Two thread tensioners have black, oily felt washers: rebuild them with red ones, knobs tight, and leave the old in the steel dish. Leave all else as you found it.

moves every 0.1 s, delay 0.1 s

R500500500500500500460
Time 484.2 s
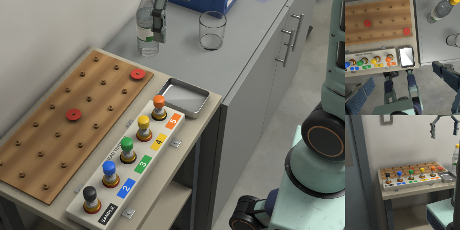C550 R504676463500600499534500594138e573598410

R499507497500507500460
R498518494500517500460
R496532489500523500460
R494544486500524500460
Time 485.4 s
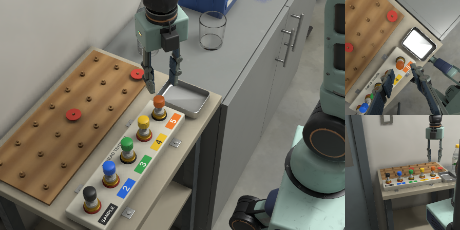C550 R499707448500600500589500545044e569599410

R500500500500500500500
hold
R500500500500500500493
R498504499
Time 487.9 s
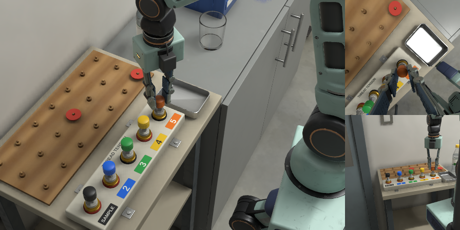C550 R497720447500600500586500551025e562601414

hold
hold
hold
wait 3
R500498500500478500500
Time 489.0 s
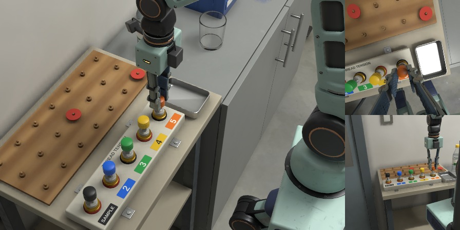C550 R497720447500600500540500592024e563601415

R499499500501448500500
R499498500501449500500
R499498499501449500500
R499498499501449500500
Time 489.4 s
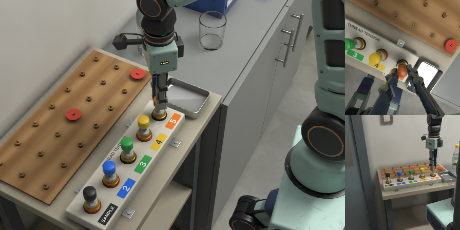C550 R497720447500600500465500594024e563601416

R499498499501448500500
R499498499501449500500
R499498499501449500500
R500498499501449500500
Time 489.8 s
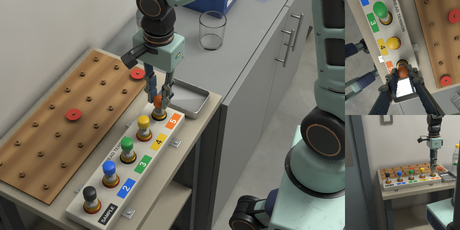C550 R497720447500600499410500544024e564601417

R500498499501448500500
R500498499501449500500
R500498499501450500500
R500498499501459500500
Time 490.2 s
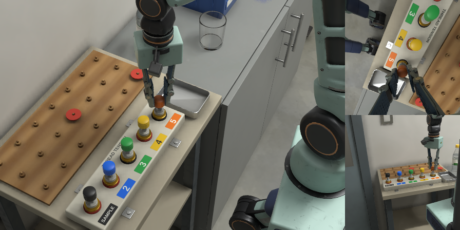C550 R497720447500600500405500469024e564601418

R500499499500469500510
R500499499500482500500
hold
hold
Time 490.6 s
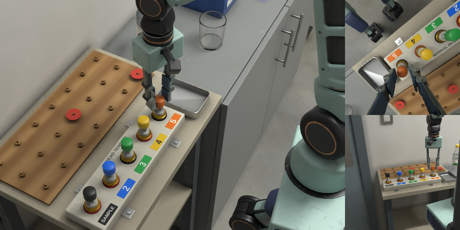C550 R497720447500600500424500435034e565601419

R500500500500504500500
R500500500500523500500
R500500500500544500500
R500500500500554501500
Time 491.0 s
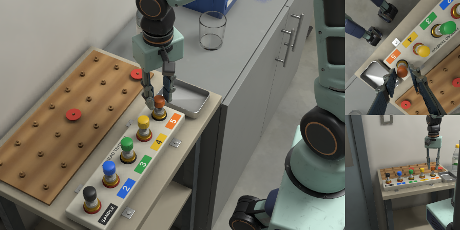C550 R497720447500600500411500455034e564601419

R500500500500556501500
R501500500500557500500
R500500500500556500500
R500499500500556500500
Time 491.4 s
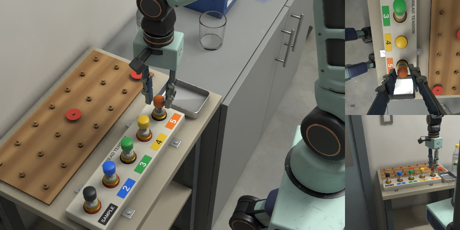C550 R497720447500600500407500536034e564601417

R500500500499556500500
R500500500499556501500
R500500500500556500500
R500500500500555500500
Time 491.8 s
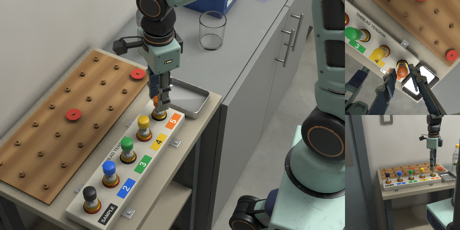C550 R497720447500600500464500593034e563601416

R500500500500556500500
R500500500500556500500
R500500500500556501500
R500500500500556501500
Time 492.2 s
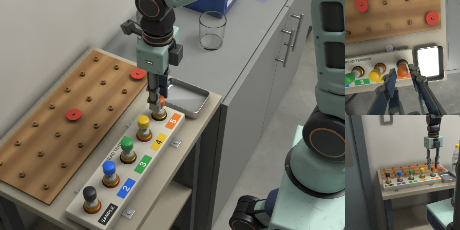C550 R497720447500600500546499589034e562601414

R500500500499555501500
R500500500499555500500
R500500500500556500500
R500500500500556500500
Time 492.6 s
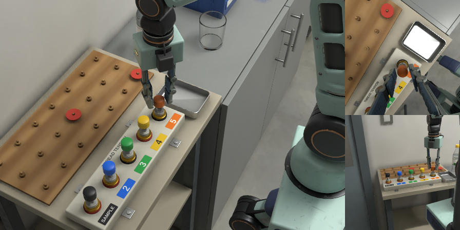C550 R497720447500600500596500526034e562601413

R500500500500557501500
R500500500500555501500
R500500499500555500500
R500500500499556500500
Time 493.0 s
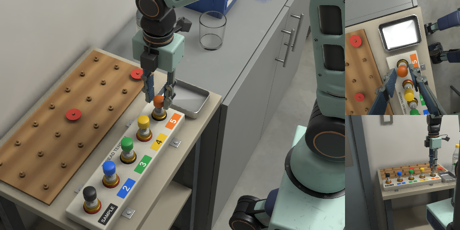C550 R497720447500600500584500446034e561601412

R500500500499557500500
R500500500500556501500
R500500500500552500500
R500500500500536500500
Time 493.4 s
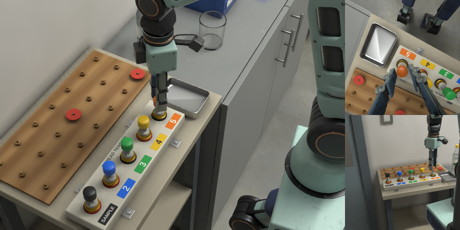C550 R497720447500600500516500401034e560601411

R500500500500517500500
hold
R500500500500501500500
R500500500500500500484
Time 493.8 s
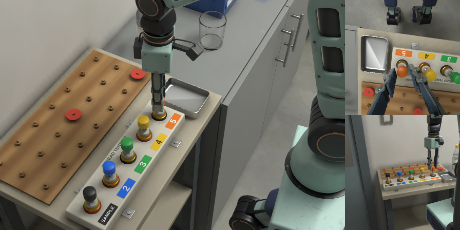C550 R497720447500600500491500400034e560601410

hold
hold
hold
hold
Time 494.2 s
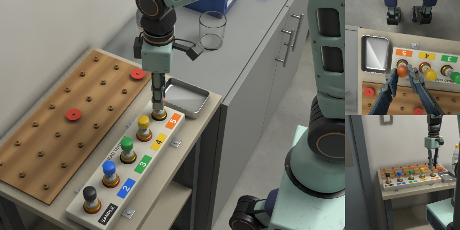C550 R497720447500600500491500400025e560601410

hold
R500500499500496500500
R500500499500478500500
R500500499500459500500
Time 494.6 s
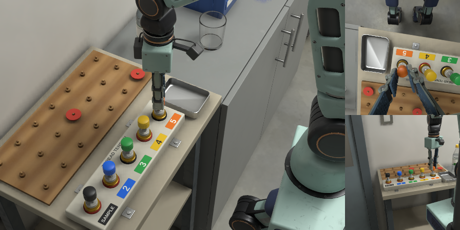C550 R497720447500600500497500400024e560601410

R500500499500449500500
R500500499501447500500
R500500499501447500500
R500500499500447500500e503500506
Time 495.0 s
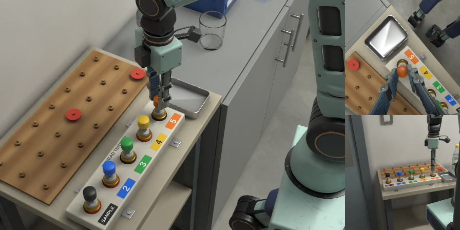C550 R497720447500600500565500424024e561601411

R500500499500446500500
R500500499500447500500
R500500499500447499500
R500500499500447499500
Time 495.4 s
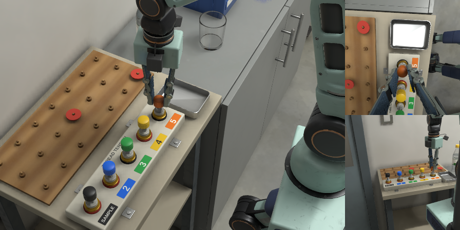C550 R497720447500600500600500494024e562601413

R500500499500448500500
R500500499501448500500
R500500499501447499500
R500499499500447499500
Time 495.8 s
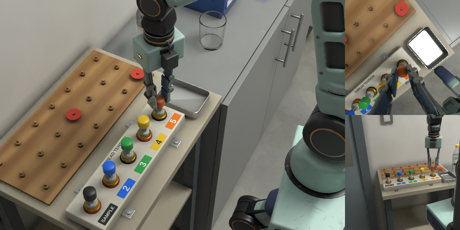C550 R497720447499600500575500566024e563601414

R500499500500447499500
R500499499501447500500
R500499499501448500500
R500499499501447499500
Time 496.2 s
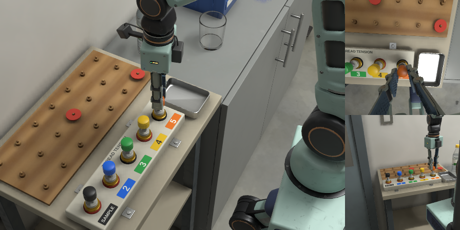C550 R497720447500600500506500600024e563601415

R500499500501448499500
R500499500500448500500
R500499500500447500500
R500499499501448500500
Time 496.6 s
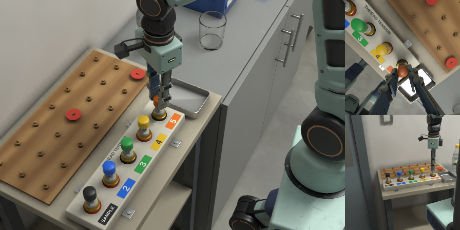C550 R497720447500600500434500575024e564601416

R500499499501447500500
R500499499500447499500
R500499500500448499500
R500499499500448500500
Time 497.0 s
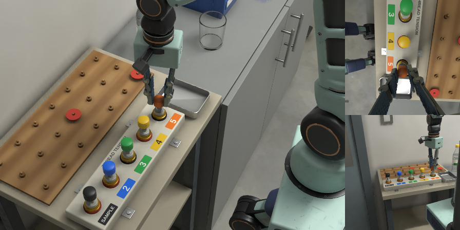C550 R497720447500600500400500506024e564601417

R500499499500447500500
R500499499501451500500
R500499499501470500500
R500499499500489500500
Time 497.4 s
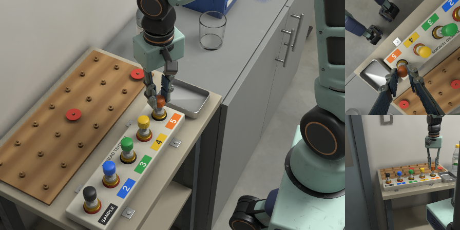C550 R497719447499600500421499439024e565601418

hold
hold
R500499499500500499510
R500499499500500499509
hold
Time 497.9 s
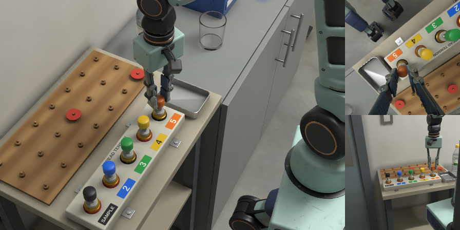C550 R497719447500600500424500435025e565601418

R500500501
R500501501500504500500
R500501500500524501500
R500500500500545501500
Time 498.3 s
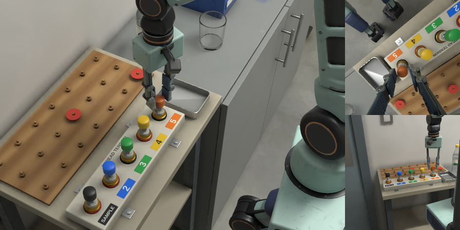C550 R497719447500600500423500437034e565601418

R500499500500553500500
R500500500500555500500
R500500500500557500500
R500500500499556501500
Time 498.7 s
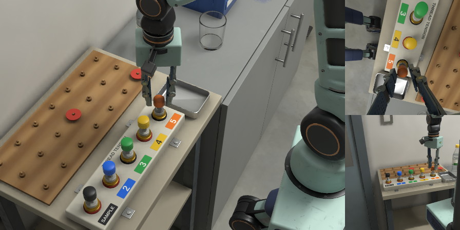C550 R497719447500600500400500505033e564601417

R500500500499556501500
R500500500500556500500
R500500500500555500500
R500501500500557500500
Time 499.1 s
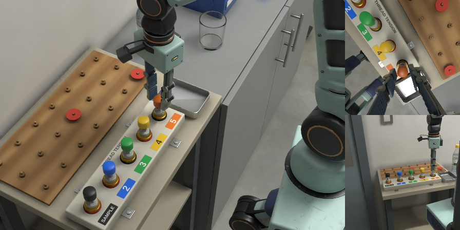C550 R497719447500600500437500577033e564601416

R501500500499556500500
R500500500499555500500
R500500500500556500500
R500500500500556500500
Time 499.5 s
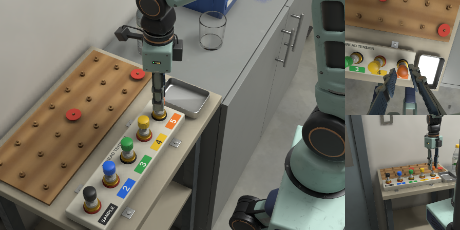C550 R497719447500600500516500599033e563601415

R500500500500556501500
R500500500500556501500
R500500500500555500500
R500500500500556500500
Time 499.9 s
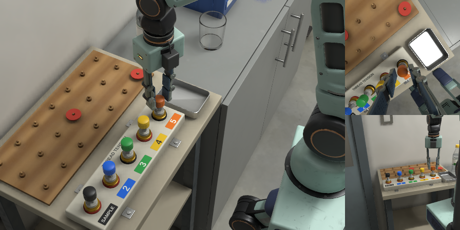C550 R497719447500600500584500555033e562601413

R500501500500557500500
R500500500499556501500
R499500500500555501500
R500500500500555500500
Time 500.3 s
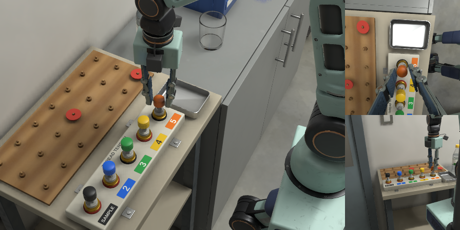C550 R497720447500600500596500474033e561601412

R500500500500557500500
R500500500500556501500
R500500500500556501500
R500500500500552500500
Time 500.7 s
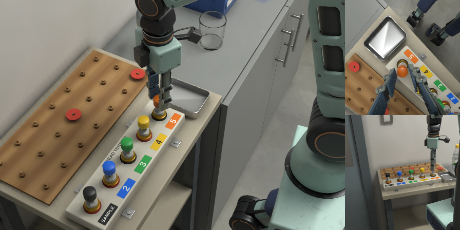C550 R497720447500600500545500411034e561601411

R500500500500536500500
R500500500500517500500
R500500500500505500500
hold
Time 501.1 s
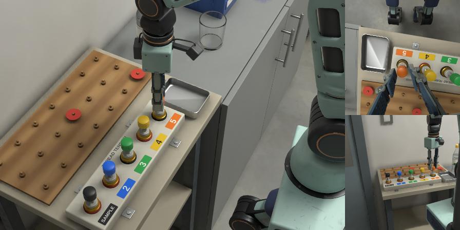C550 R497720447500600500493500400034e560601410

R500500500500500500500
R500500500500500500485
hold
hold
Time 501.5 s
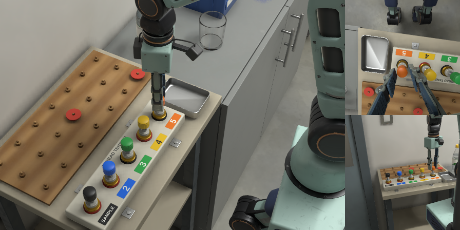C550 R497720447500600500492500400032e560601410

hold
hold
hold
R500500499500497500500
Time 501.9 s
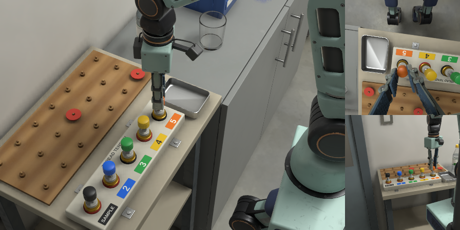C550 R497720447500600500492500400024e560601410

R500500499500478500500
R500500499500458500500
R500500499500449500500e504500506
R500500500500448500500
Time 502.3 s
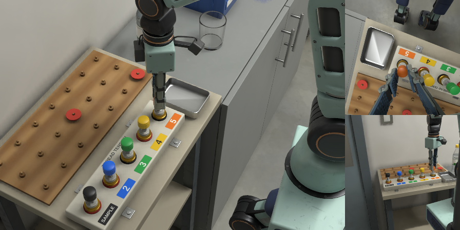C550 R497720447500600500523500403024e561601410

R500500500500448500500
R500500499500447499500
R500500499500447499500
R500500499500448500500
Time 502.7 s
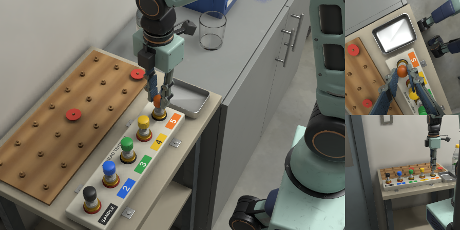C550 R497720447500600500585500448024e562601413

R500500500500447500500
R500500500501448499500
R500500500501448500500
R500500500501448500500
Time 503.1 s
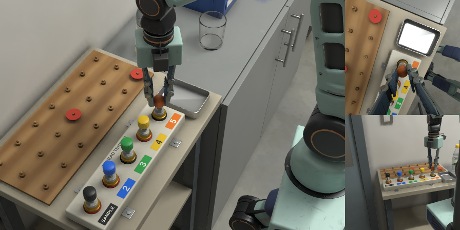C550 R497720447500600500597500523024e562601413

R500500500501447499500
R500500500501447499500
R500500500501448499500
R500500500501447499500
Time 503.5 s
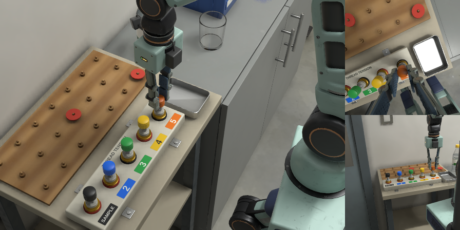C550 R497720447500600500553500585024e563601414

R500499499501447499500
R500499499501448500500
R500499499501448500500
R500499499501447500500
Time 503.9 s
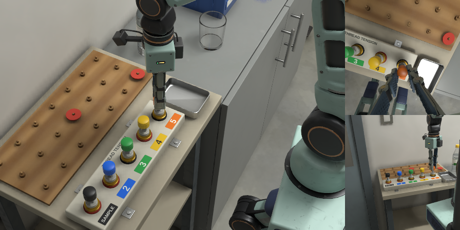C550 R497720447500600500478500598024e563601415

R500499499501447500500
R500499499501447500500
R500499499501447500500
R500499499500448500500
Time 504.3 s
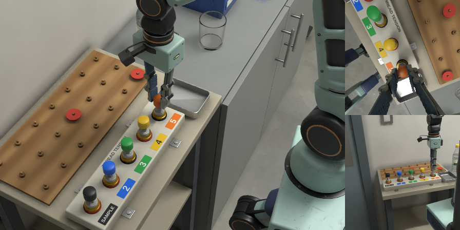C550 R497720447500600500415500552024e564601416

R500499499500448500500
R500499499501447500500
R500499499501448500500
R500499499500452500500
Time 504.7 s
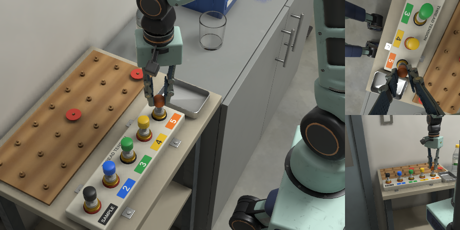C550 R497719447500600500403500477024e565601418

R500499499500469500500
hold
R500499499500498500500
hold
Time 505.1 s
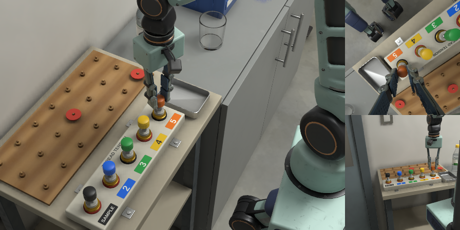C550 R497719447500600500424499436024e565601418

hold
R500499499500501500510
hold
R500500500
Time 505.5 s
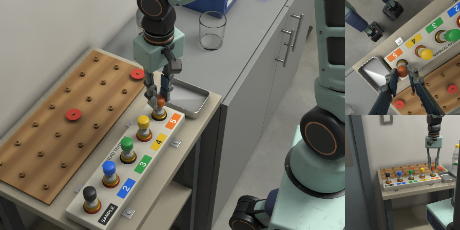C550 R497719447500600500424499435028e565601418

hold
R500500501500504500500
R500500500500523500500
R500500500500544500500
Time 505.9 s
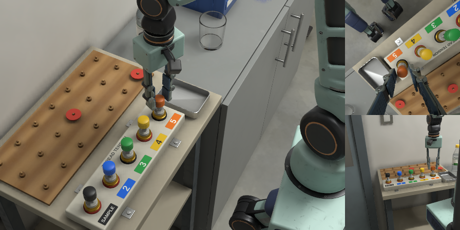C550 R497719447500600500422500437035e565601418

R500500500500554500500
R500500500500555500500
R500500500499556500500
R500500500500555501500
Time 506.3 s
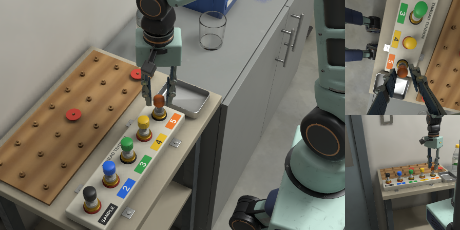C550 R497719447500600500400500506034e564601417

R500500500500556500500
R500500500500556500500
R500500500499556500500
R500500500500556501500
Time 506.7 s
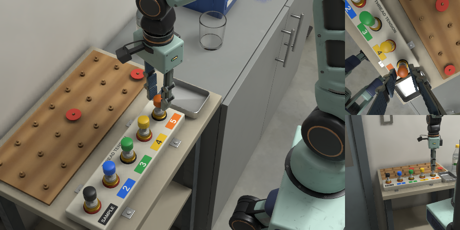C550 R497719447500600500437500578034e563601416

R500500500500556501500
R500500500500556500500
R500500500499556500500
R500500500499555500500
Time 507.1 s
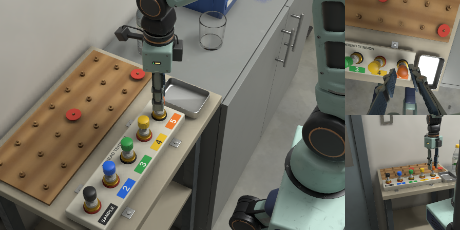C550 R497719447500600500516500599034e563601414

R500500500500555500500
R500500500500556500500
R500500500500556501500
R500500500500556501500
